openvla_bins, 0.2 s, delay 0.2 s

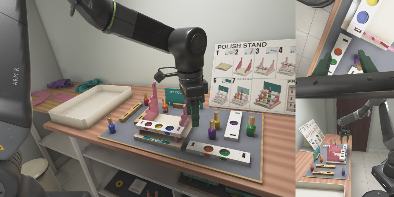R 139 57 554, 16 90 42, -2 -42 91, 59. Base. Camera 436, -16 -90 -41

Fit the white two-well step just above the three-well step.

148 150 126 133 162 142 136 128 128 128
